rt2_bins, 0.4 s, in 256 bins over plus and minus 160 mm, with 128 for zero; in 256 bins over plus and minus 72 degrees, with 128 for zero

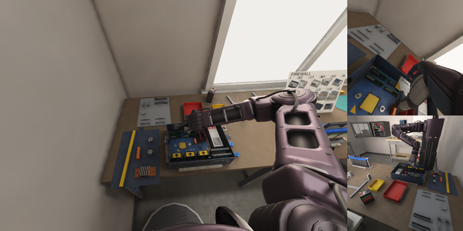R 482 -169 142, 0 1 -100, 98 -21 0, 21, tips 14 16 91, 14 61 92, 5 38 53, -8 36 47, -18 35 43. Base. Head -12 48. Camera 128 -19 661, 65 -14 -74, -21 -98 0

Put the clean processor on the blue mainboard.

0 109 145 74 128 128 136 237 128 128 128 128 128 128 128 128 128 128 128 128 128 128 128 128 128 128 128 128
